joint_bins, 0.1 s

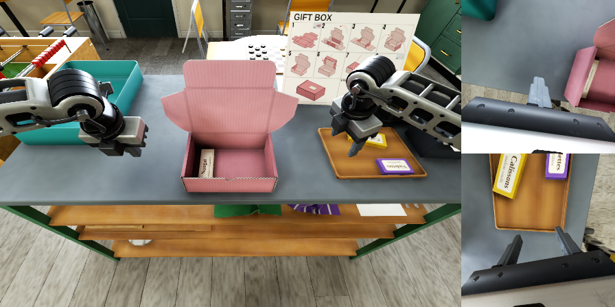R joints 58 48 -64 93 -124 96 113, 486 -309 930, 9 -22 -97, -96 -28 -2, 67. L joints 80 59 -93 118 -114 75 63, 431 233 955, 26 0 -97, 0 -100 0, 0. Torso joints 480. Base. Head 0 52. Camera 115 0 1346, 62 0 -78, 0 -100 0

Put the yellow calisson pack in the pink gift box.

130 126 130 111 126 124 128 156 128 128 128 128 128 128 128 0 128 128 128 128 128 128
